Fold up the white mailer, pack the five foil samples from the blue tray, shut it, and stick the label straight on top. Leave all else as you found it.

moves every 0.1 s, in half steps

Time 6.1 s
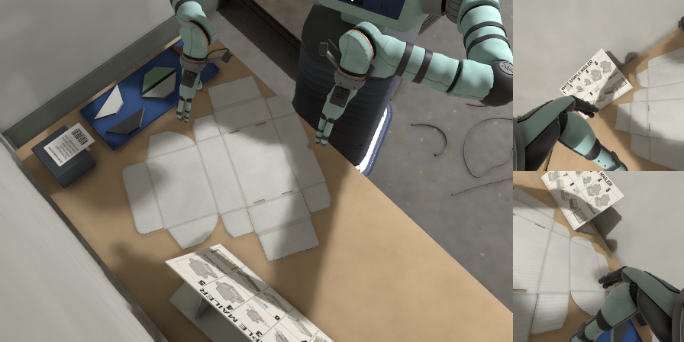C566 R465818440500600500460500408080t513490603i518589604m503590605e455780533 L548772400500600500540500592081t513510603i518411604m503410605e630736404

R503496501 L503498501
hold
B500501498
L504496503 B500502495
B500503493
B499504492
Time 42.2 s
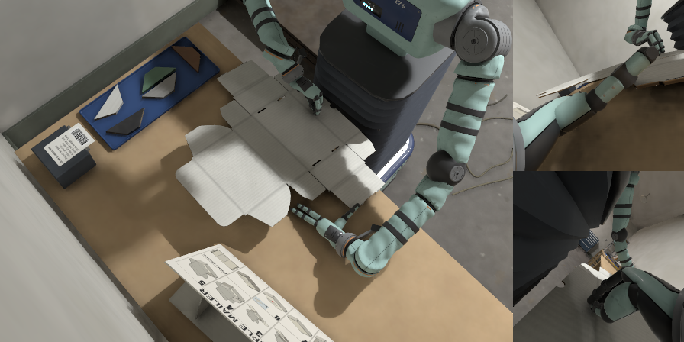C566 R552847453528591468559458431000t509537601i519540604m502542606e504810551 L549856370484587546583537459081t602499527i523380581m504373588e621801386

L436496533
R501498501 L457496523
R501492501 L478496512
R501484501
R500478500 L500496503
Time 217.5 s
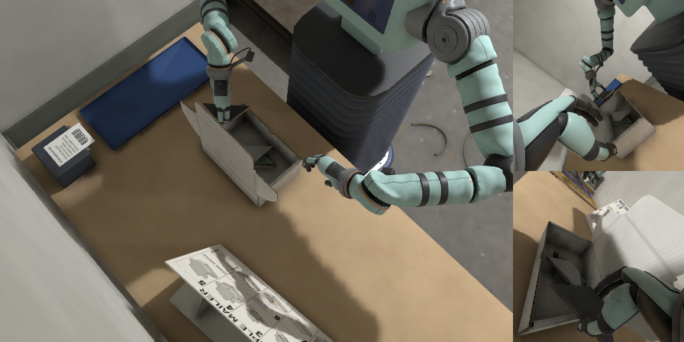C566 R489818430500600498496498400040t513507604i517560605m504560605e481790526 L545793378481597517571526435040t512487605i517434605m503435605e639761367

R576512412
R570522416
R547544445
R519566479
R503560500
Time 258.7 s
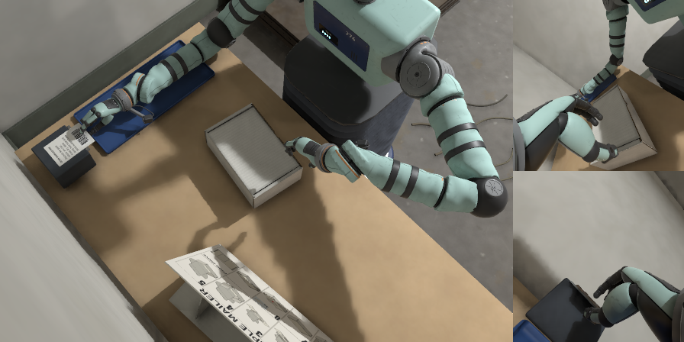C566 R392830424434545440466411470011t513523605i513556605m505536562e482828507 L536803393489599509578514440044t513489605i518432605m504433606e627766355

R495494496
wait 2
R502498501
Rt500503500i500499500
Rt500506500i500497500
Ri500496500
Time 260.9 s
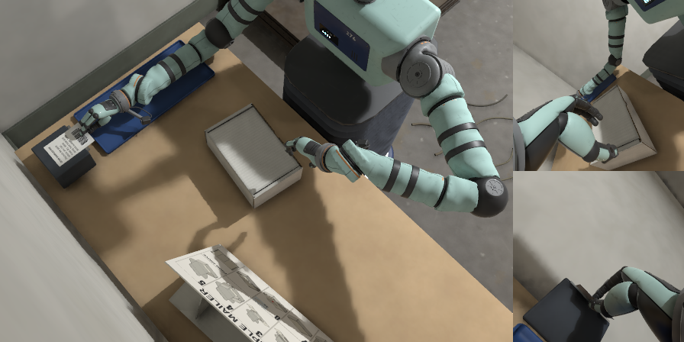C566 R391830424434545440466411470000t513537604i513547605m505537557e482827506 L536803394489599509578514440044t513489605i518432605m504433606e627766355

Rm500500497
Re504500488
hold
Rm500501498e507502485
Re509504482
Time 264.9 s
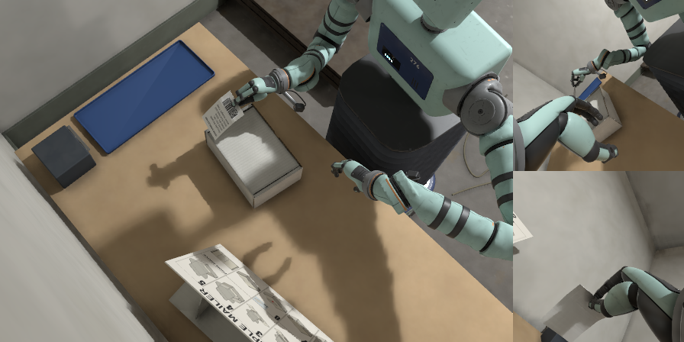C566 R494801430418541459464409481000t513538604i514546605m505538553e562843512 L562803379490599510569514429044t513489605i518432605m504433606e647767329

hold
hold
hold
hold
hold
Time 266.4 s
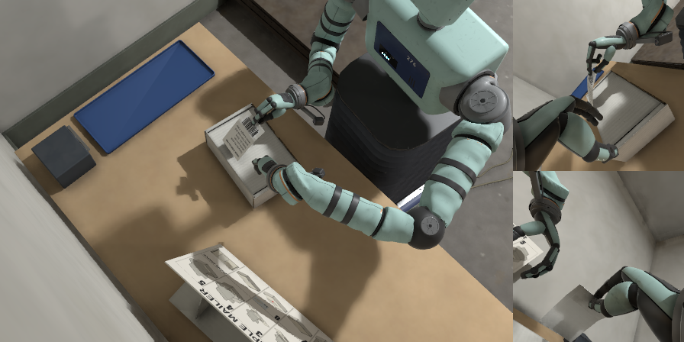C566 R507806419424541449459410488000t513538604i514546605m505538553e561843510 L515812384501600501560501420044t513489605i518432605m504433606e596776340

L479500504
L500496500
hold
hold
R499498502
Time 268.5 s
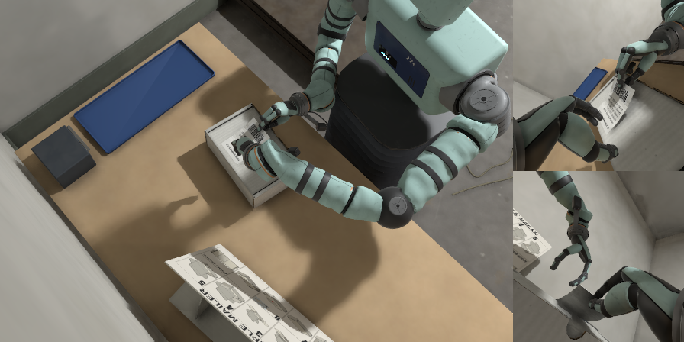C566 R511822422425541448459410488000t513538604i514546605m505538553e567842519 L502816398501600500559500419044t513489605i518432605m504433606e582778352

R505514503 L503498499
hold
hold
hold
hold
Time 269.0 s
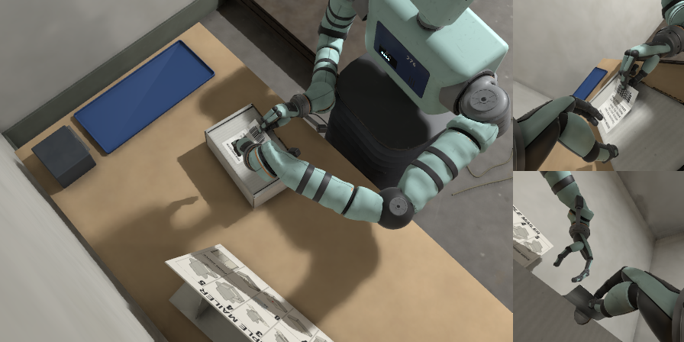C566 R511824423425541448459410488000t513538604i514546605m505538553e568842520 L503816398500600500559500419044t513489605i518432605m504433606e582778352

hold
R503496499 L503496499
hold
hold
L484510526
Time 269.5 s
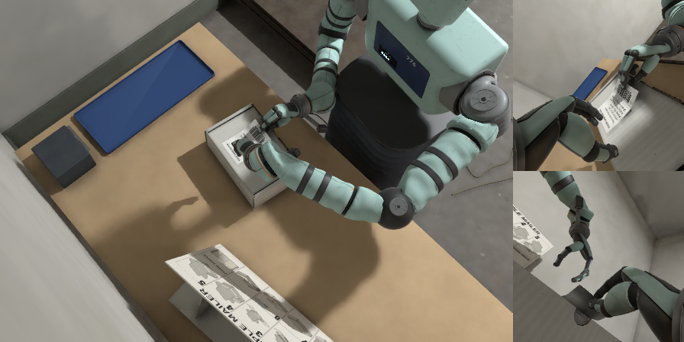C566 R512824422425541448459410488000t513538604i514546605m505538553e568842520 L503816398500600500559500419044t513489605i518432605m504433606e582778352

L465524551
L457528560
L460526555
L477526535
L494524513
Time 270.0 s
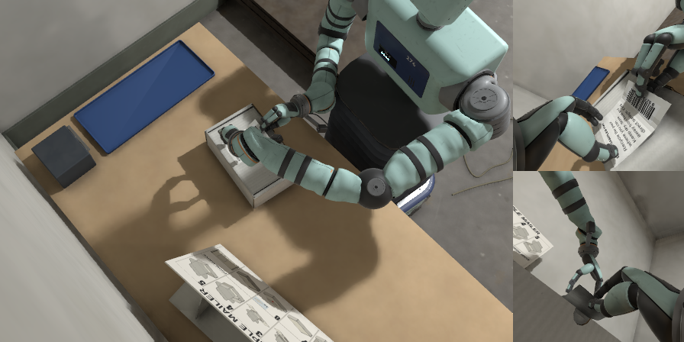C566 R511824423425541448459410488000t513538604i514545605m505538553e568842520 L493824411501600500559499419044t513489605i518432605m504433606e573781365

L503518502
L503512499
L503508499m500499500
L503506499
L501494498
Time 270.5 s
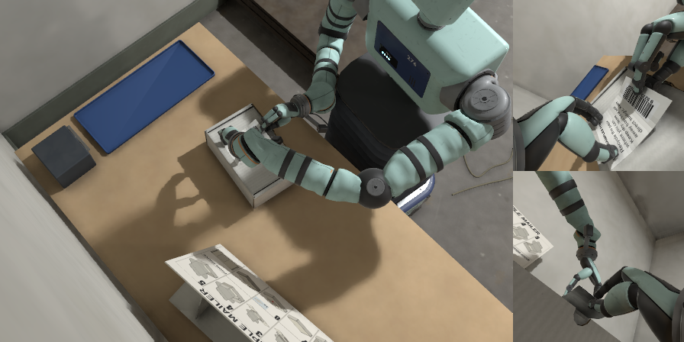C566 R512824422425541448459410488000t513537604i514545604m505538553e568842520 L493826411500600500559500419044t513489604i518432605m504433605e573783365

L503484499m499498501
L505478503
L512480507m499500500
L527490517m500501500
L538502526
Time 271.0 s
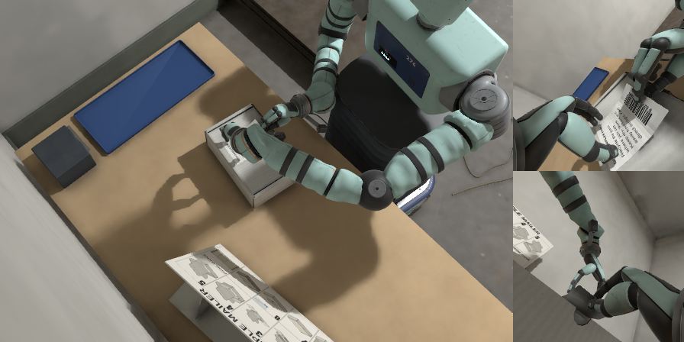C566 R512824422425541448459410488000t513537604i514545604m505538553e568842520 L496823413500600500559500420045t513489605i518432605m503432605e574781363

L528510519
L510516506
L503520499
L503520499
L503518499
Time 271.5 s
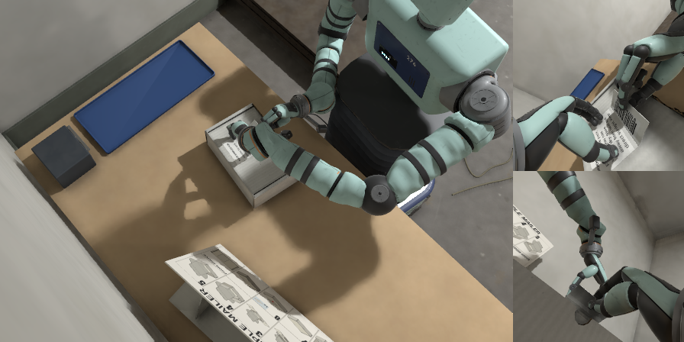C566 R511824422425541448459410488000t513536604i514545604m505538553e568842520 L499826415500600500559500419045t513490604i518432605m503433605e576784362

Lt500499500
Rt502511496 Lt500499500
hold
Lt500498500m501499501
hold
Rt502509497i501493498
R502492501t500503499i500498499 Lm501499501
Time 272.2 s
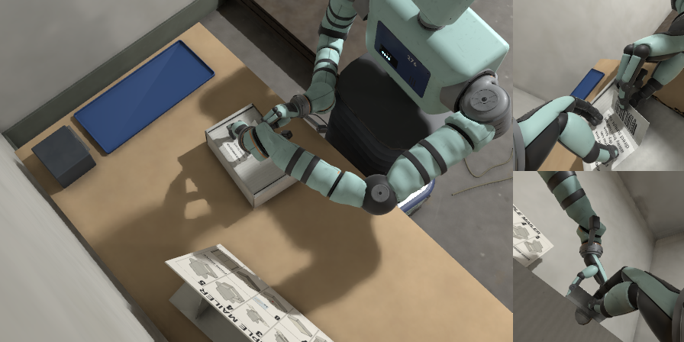C566 R511824422425541448459410488000t513535604i514544604m505538553e567842520 L499826415500600500559500420045t513490604i518432605m503433605e575784362

R502490501t500499500i500501500
R500488500t500499500
R499488502t501499500i500502500 Lt499497500
R499490502t501499499i500503500
R499490502t500495499i499507500m500500501 Lt499497501
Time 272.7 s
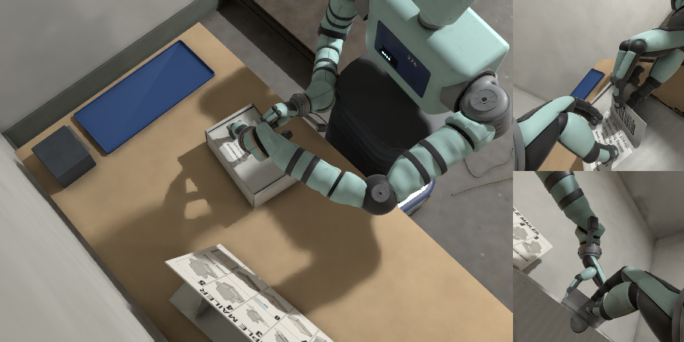C566 R511822422425541448459410488000t513530605i514547604m505538553e567842519 L499826415499600500559500420045t513490604i518432605m503432605e575784362

R498490499t500490499i499510501m500501503 Li499500500m501499502
R500492500t500491498m500499506
Rt500492499m500497505
R504496505t501496499m500499505
R507496504m500500504 Lt499497500i501500500
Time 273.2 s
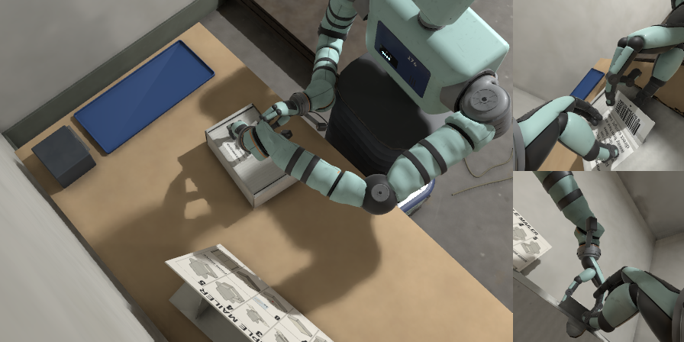C566 R511821422425541448459410488017t512516604i513556605m505536560e567842519 L499826415500600500560500420044t513490605i517432605m503433605e575784362

R509494505t501502499
R510494506t501503499 Lm501498502
R512496507t501505499
R515494509500500500500t501506499i500501500 Lt498496499
R519492511t501507500
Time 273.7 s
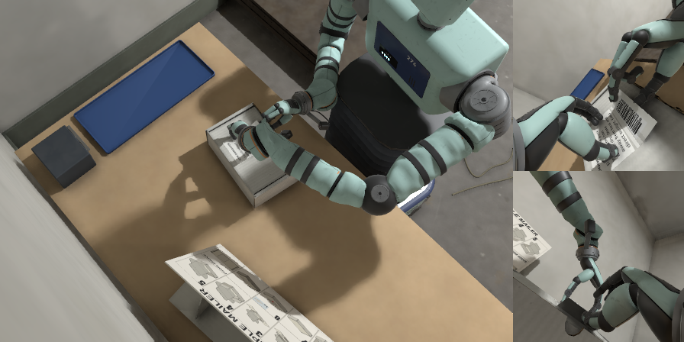C566 R513821424425541448459409488016t513517604i513556605m505537562e568842520 L499826415500600500559500419043t513489605i518432605m505433605e575784362

R521492515t501507500
R526492518t501508499 Lm500497502
R535494523t500505499 Lm499496502
R535496523t499500500 Lt499499500m499496502
R521496515 Lm499496502
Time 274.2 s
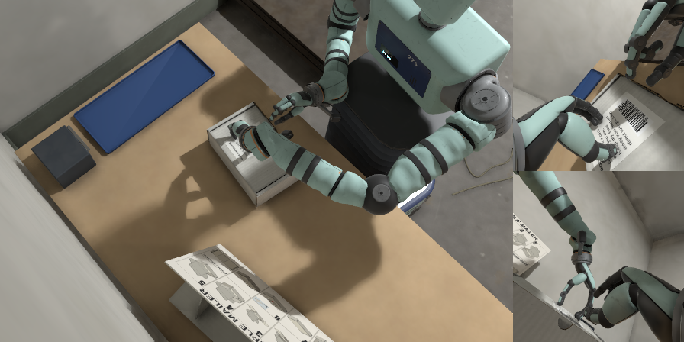C566 R521819429425541448459410488010t513524604i513557605m505537562e574841526 L499826415499600500559501419042t512487604i518432605m504433605e576784362

Lt499500500m499496502
hold
Lt499501500m498495502
hold
hold
R498500499 Lt500501501
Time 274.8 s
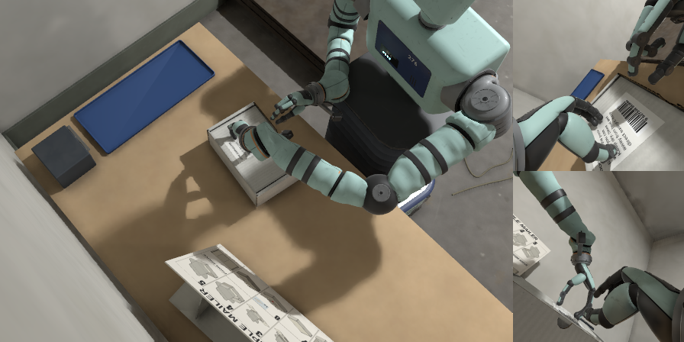C566 R521820429425541448459410488011t512523604i513557605m505537562e575840526 L499826415499600500559501419042t512487604i518432605m504433605e576784362

Lt500502501m499494502
R498500499
Lt501503501
Lm499493502
hold
R484498518e486494520 L500510496t501504500
R461496553e476482555 L500498496e500492496
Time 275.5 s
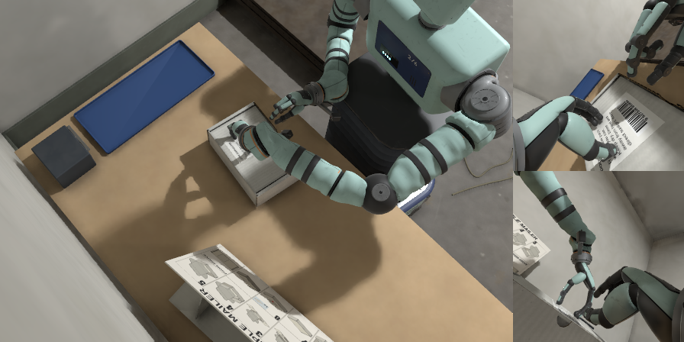C566 R520820431425541448459410488011t512523604i513557605m505537562e573840528 L499826415500600500559500419042t512487605i518432605m503433605e575784362

R440496576502498501500e469468579 L501490498t501505500
R431494580503494502500e460456586 L504486505t500501500
R428494576506490501500e450444587 L523484516t500499500m500501500
R425496569509484501500e439432585 L547488531500498500500m501504499
R421496565512480500500e437424577 L548498529m501505499
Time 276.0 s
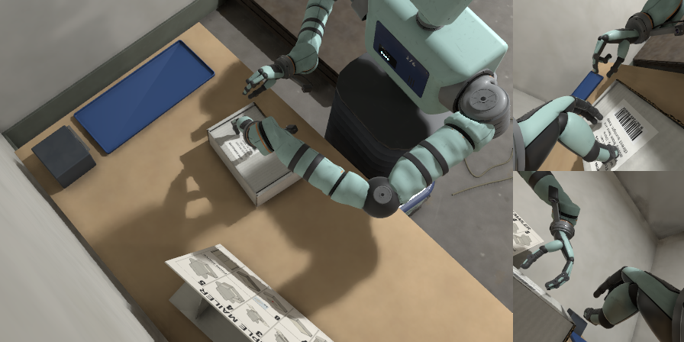C566 R501820451430543444461410480011t512523604i513557605m505537562e561826551 L504823418500600500560500420047t513490605i518432605m503429607e577781358

R416498561512480500500e444420566 L525510513t500499500m501504499
R414498560512482500500e455424552 L506516501m500502499
R417498560512482500500e468438537 L502516501
R437498546509486501500e482464522 L503510499
R472500523504494500500e493488508 L504506498
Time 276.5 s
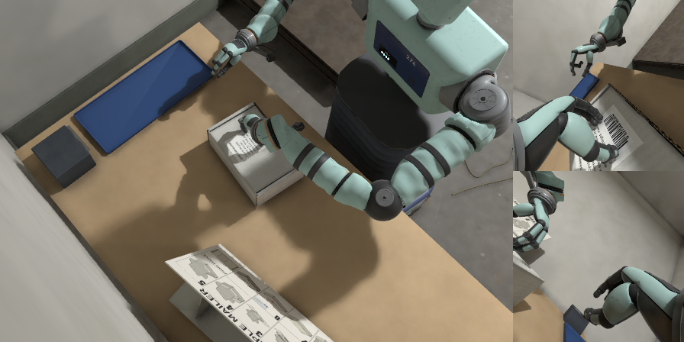C566 R479820466441549436466413464011t512523604i513557605m505537562e550808565 L507826420500600500560500420044t513490605i518432605m503433605e578783358

Re497500501 L504500498
L504488498
L504478500
L508478502
R503496502 L519488511
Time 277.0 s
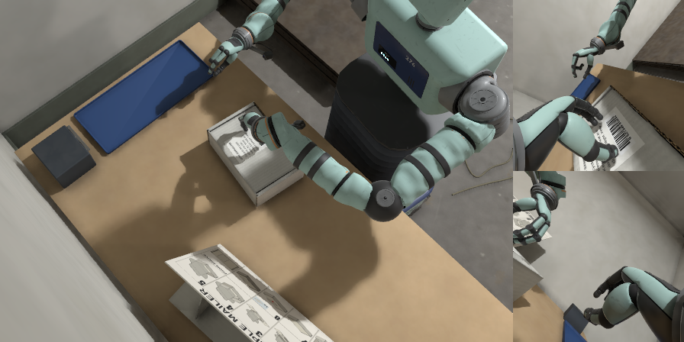C566 R478820467441550436466413464011t512523604i513557605m505537562e550808565 L507823420500600500560500420044t513489605i518432605m503432605e578781357

L535496523
L535506523
L519514511
L506516501
L503514499
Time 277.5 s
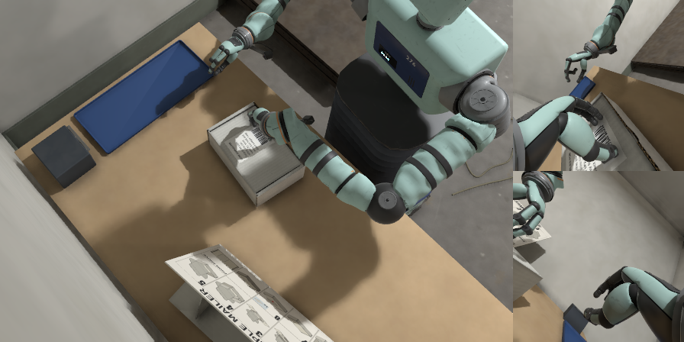C566 R478820467441550436466413464011t512523604i513557605m505537562e550808565 L513826424500600500560500420044t513489605i518432605m503432605e579783356

L503510499
hold
L504500498
L501488498
L508462491502498501500
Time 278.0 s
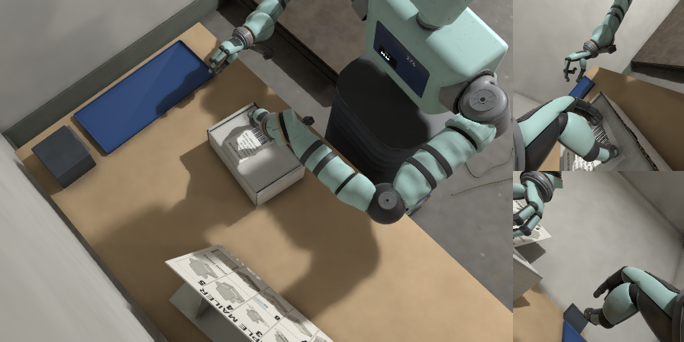C566 R478820467441550436466413464011t512523604i513557605m505537562e550808565 L512826424500600500560500420044t513489605i518432605m503432605e579783356

L521428477501494503500
L539424456502490504500
L558450427506486506500
L571472410508484507500
L574478405508482507500
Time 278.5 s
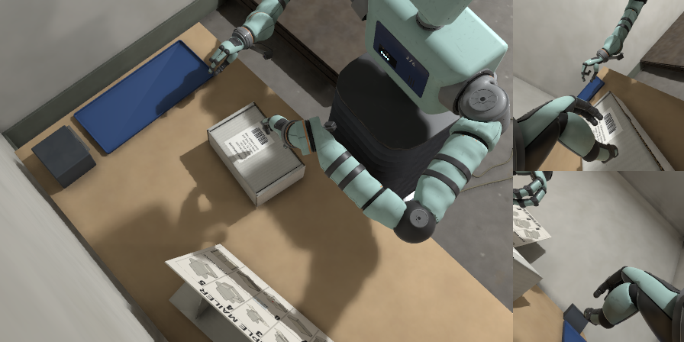C566 R478820467441550436466413464011t512523604i513557605m505537562e550808565 L524812409495600503568506427044t513489605i518432605m503432605e594775341

L573478406509482505500
L573478406509482505500
L575480407506482506500
L575480407506482506500
L558484427505486503500
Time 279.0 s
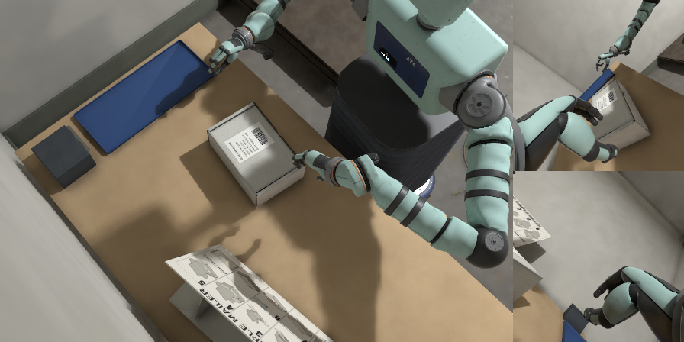C566 R478820467441550436466413464011t512523604i513557605m505537562e550808565 L541807387487599508578515439044t513489605i518432605m503432605e629771328

L528492465503494502500
L507498492
L500498500
hold
hold
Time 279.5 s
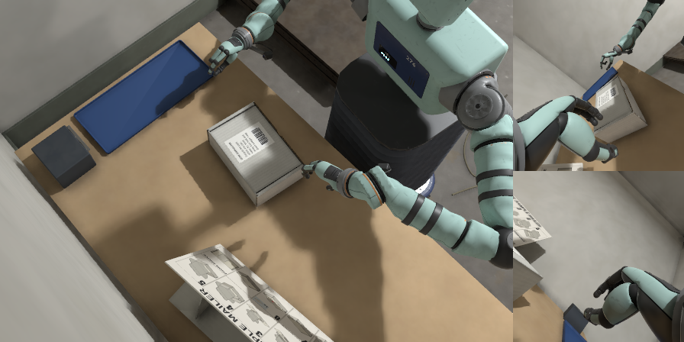C566 R478820467441550436466413464011t512523604i513557605m505537562e550808565 L546806379486598510580518443044t513489605i518432605m503432605e635770328

hold
R506494501
L503498499
hold
hold
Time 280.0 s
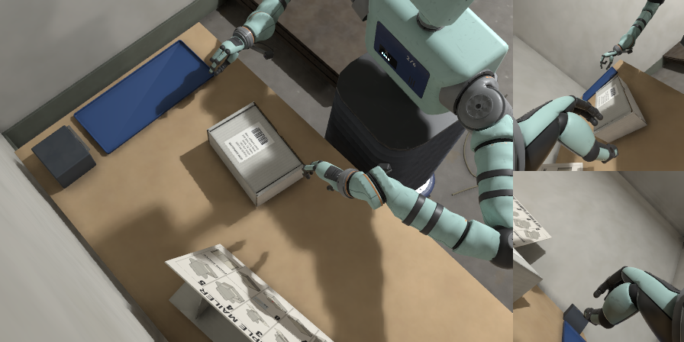C566 R479820467441550436466413464011t512523604i513557605m505537562e550808565 L546806379486598510580518443044t513489605i518432605m503432605e636770328

hold
hold
hold
hold
hold
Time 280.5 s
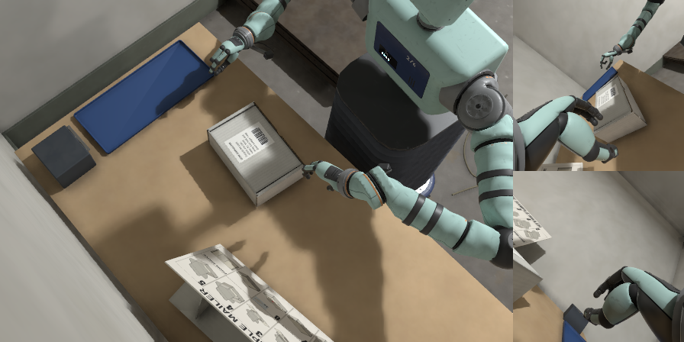C566 R479820467441550436466413464011t512523604i513557605m505537562e550808565 L546806379486598510580517443044t513489605i518432605m503432605e636770328

done
